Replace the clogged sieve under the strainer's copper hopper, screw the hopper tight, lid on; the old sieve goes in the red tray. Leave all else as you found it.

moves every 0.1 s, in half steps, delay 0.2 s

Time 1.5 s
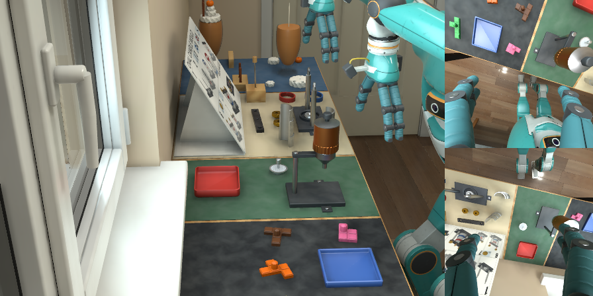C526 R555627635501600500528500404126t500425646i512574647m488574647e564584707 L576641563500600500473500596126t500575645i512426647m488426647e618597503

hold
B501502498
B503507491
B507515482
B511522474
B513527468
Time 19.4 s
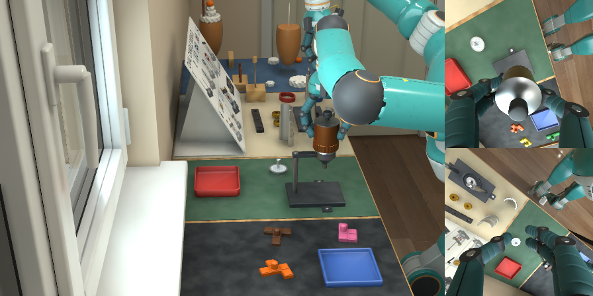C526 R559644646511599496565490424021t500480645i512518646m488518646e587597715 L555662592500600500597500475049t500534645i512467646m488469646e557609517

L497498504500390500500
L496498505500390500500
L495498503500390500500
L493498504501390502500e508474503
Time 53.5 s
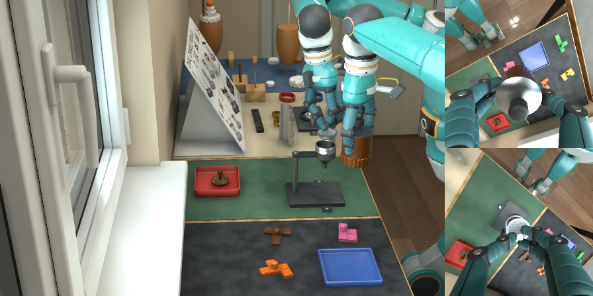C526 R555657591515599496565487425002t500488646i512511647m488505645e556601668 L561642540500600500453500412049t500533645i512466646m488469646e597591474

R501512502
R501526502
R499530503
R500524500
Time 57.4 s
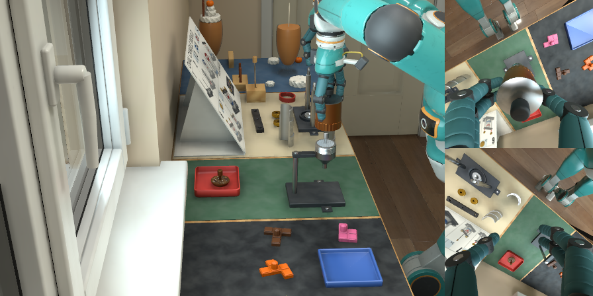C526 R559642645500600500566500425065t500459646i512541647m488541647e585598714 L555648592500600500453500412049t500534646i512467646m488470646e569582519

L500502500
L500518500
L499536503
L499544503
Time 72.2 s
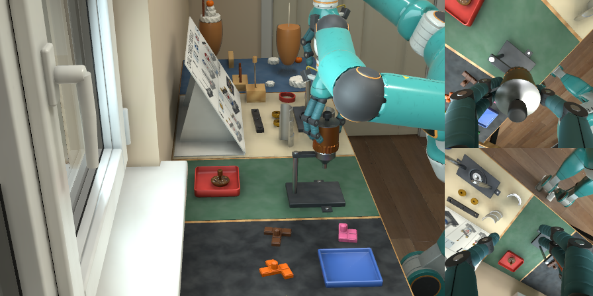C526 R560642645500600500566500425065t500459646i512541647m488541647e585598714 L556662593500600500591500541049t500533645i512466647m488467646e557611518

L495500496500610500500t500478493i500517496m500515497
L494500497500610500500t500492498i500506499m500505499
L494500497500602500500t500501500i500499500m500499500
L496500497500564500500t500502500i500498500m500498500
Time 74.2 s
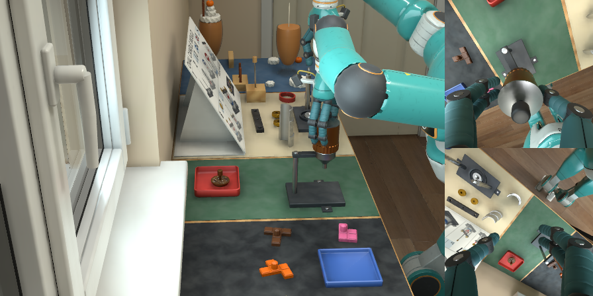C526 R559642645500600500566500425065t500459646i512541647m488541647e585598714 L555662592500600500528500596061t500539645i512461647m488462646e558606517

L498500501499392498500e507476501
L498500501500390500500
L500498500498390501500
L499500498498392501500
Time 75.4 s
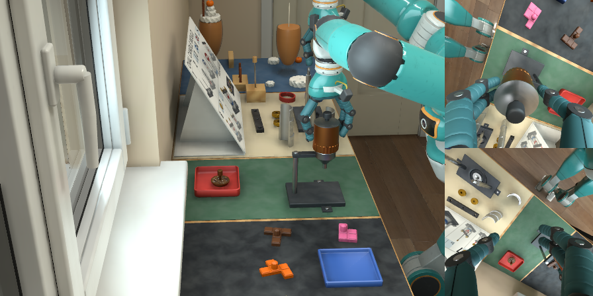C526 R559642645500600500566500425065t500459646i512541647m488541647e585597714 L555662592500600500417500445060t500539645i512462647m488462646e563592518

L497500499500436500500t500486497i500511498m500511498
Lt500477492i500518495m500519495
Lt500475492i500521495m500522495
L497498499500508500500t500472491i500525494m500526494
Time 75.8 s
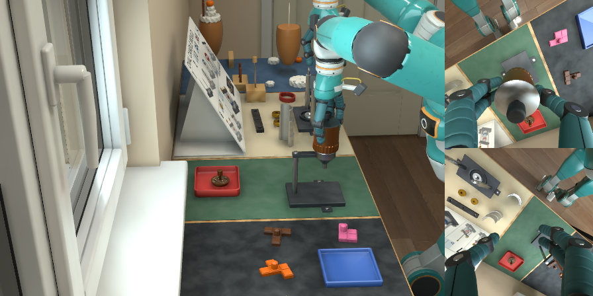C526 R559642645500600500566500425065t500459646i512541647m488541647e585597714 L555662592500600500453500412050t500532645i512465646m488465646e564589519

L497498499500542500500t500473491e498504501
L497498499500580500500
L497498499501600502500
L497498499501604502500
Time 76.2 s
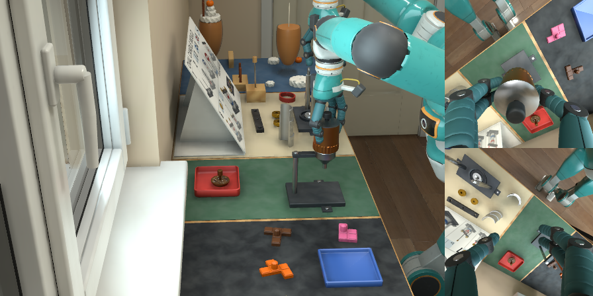C526 R559642645500600500566500425065t500459646i512541647m488541647e585598714 L555662592500600500429500430049t500531645i512466646m488466646e564591518

L498498501500604500500
L498498501500604500500e493516499
L500498500501602502500
L499498498501602502500
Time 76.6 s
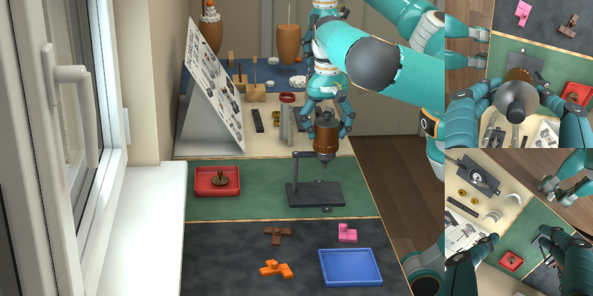C526 R559642645500600500566500425065t500459646i512541647m488541647e585598714 L555662592501600500400501499049t500532645i512466646m488466646e561596518

L499498498500602500500
L499498498500602500500
L499498498501602502500
L501498497501602502500e496514500
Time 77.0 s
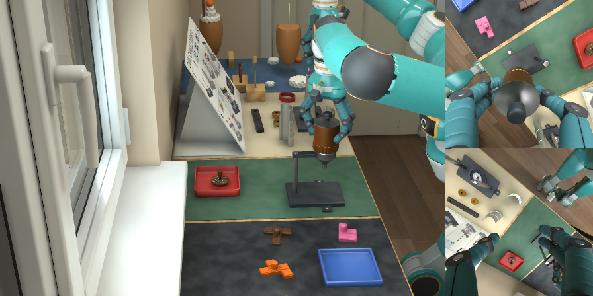C526 R559642645500600500566500425065t500459646i512541647m488541647e585598714 L555662593501600500427500568049t500532645i512467646m488466646e559601518

L501498497501602502500
L500498496500602500500
L498498496500602500500
L498500496501602502500t500471490i500522494m500522494e496514497
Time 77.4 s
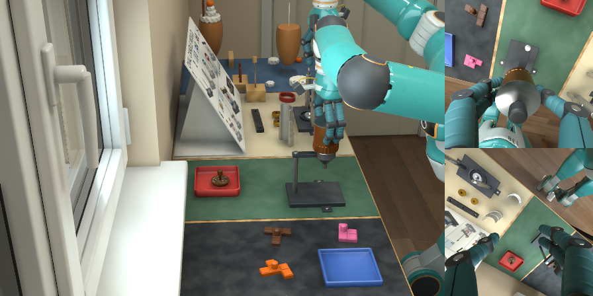C526 R559642645500600500566500425065t500459646i512541647m488541647e585598714 L555662593501600500494500600049t500533645i512468646m488467646e558605517

L498498496501602502500
L500498496500602500500
L498500496500602500500
L498498496500602500500
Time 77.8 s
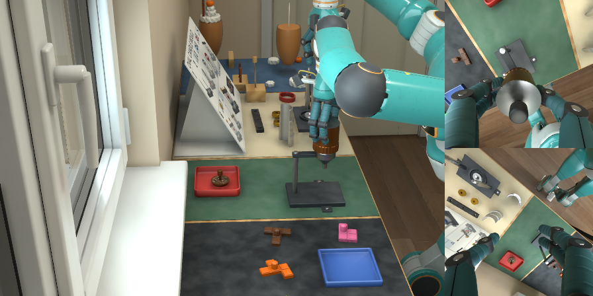C526 R559642645500600500566500425065t500459646i512541647m488541647e585597714 L555662593500600500565500576049t500534645i512468646m488468646e557608518

L499498494500602500500e498512496
L497498495500602500500
L497498495500602500500
L497498495500600500500
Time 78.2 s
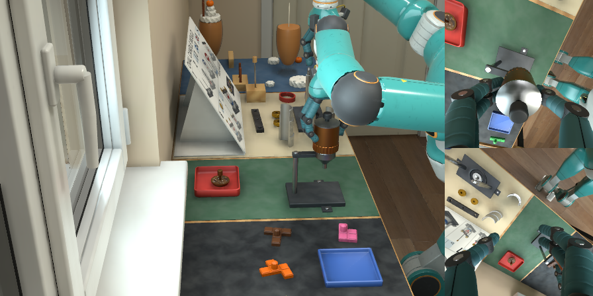C526 R559642645500600500566500425065t500459646i512541647m488541647e585598714 L556662593500600500600500510049t500534645i512468646m488468646e556612518

L497498495500596500500
L497498495500588500500e499508498
L497498495500576500500
L495498496500564500500
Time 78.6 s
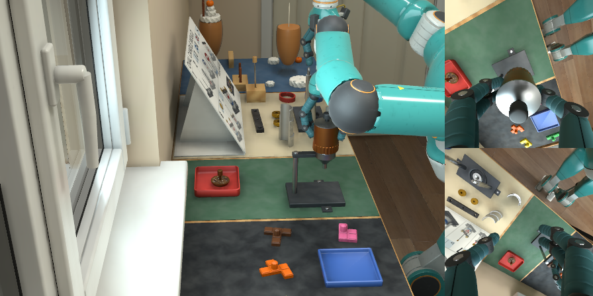C526 R559642645500600500566500425065t500459646i512541647m488541647e585597714 L556663593500600500582500442049t500533645i512468646m488468646e555615518

L495498496500554500500
L495498496500542500500
L495498496500524500500
hold
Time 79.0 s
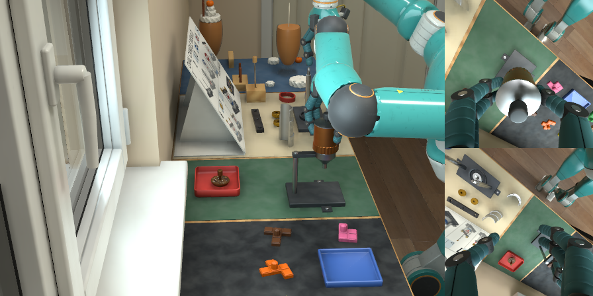C526 R559642645500600500566500425065t500459646i512541647m488541647e585597714 L556663593501600500552500415049t500533645i512467646m488468646e555617518

hold
L495498496499522503500
L495498496499540503500
L495498496500530500500
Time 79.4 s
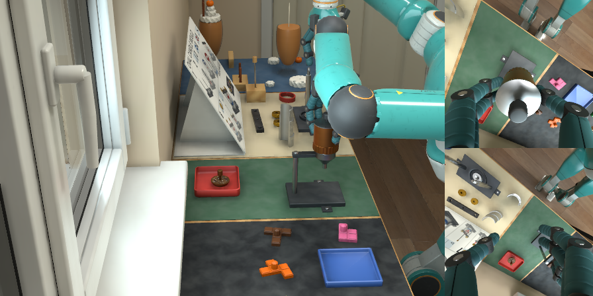C526 R559642645500600500566500425065t500459646i512541647m488541647e585597714 L556663592500600500543500410049t500533645i512467646m488467646e555618518

L495498496500512500500
hold
hold
L496498497500496500500t500485497i500512498m500512498
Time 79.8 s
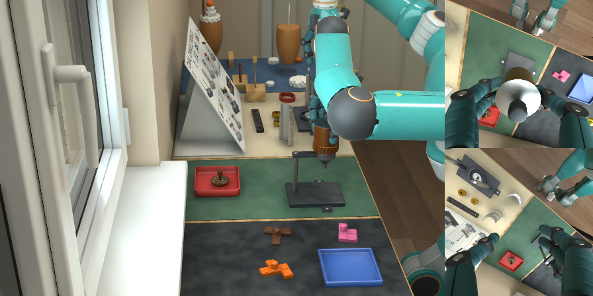C526 R559642645500600500566500425065t500459646i512541647m488541647e585597714 L555663592500600500531500405049t500533645i512467647m488467646e555619518

L496498497500492500500t500501500i500501500m500501500
L496498497498494501500t500501500i500499500m500499500
L496496497t500502500i500498500m500498500
L498478496500498500500t500503500i500497500m500497500
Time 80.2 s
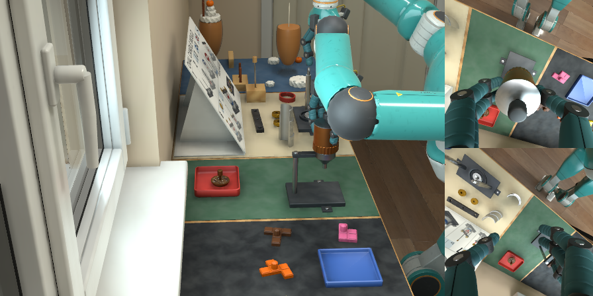C526 R559642645500600500566500425065t500459646i512541647m488541647e585597714 L555662592500600500535500406053t500535645i512465647m488466647e555618518

L499456498t500508500i500493500m500492500
L500432500t500516500i500484499m500485500e505456504
L503416496e510448506
Re503498501 L506416477t500509500i500492500e520438483
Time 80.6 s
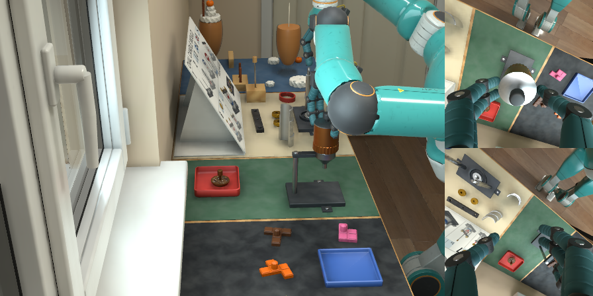C526 R559642645500600500566500425065t500459646i512541647m488541647e585597714 L555654592500600500535500406069t500543645i512457647m488458647e556613519

L511428452i500498500e530438458
L518446430e534458435
L523472414
L523482409
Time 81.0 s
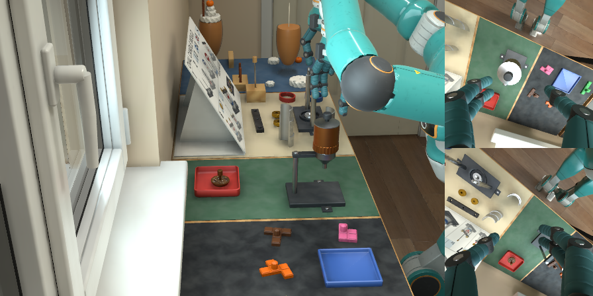C526 R559642645500600500566500425065t500459646i512541647m488541647e586597714 L558638583500600500535500406085t500552645i512449647m488450647e561601510

L522484417
L518486434
L513490455
L504496478e515496481
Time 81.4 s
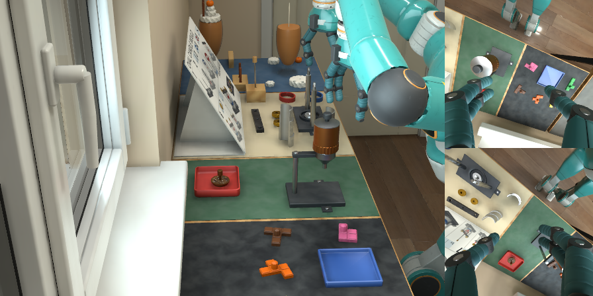C526 R559642645500600500566500425065t500459646i512541647m488541647e586597714 L562634565500600501535501406086t500552645i512449647m488450647e569602495

Le506494495
hold
hold
L500500500
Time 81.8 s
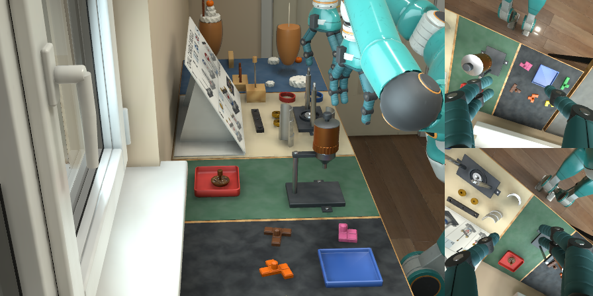C526 R559642645500600500566500425065t500459646i512541647m488541647e586597714 L563634562500600500535500406086t500552645i512449647m488450647e571602492

hold
hold
hold
hold
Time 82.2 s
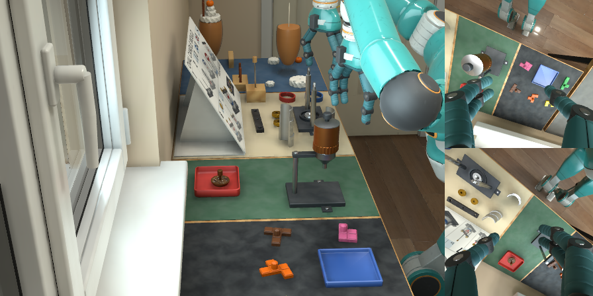C526 R559642645500600500566500425065t500459646i512541647m488541647e586597714 L563634562500600500535500406086t500552645i512449647m488450647e571602492

hold
hold
hold
hold
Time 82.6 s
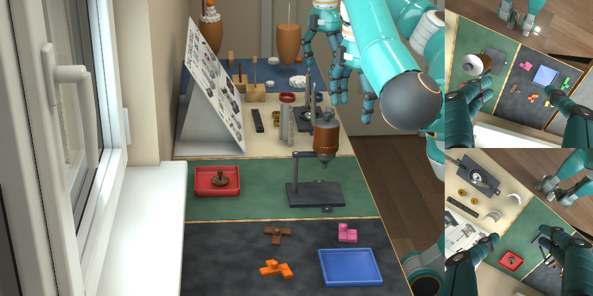C526 R559642645500600500566500425065t500459646i512541647m488541647e586597714 L563634562500600500535500406086t500552645i512449647m488450647e571602492

done
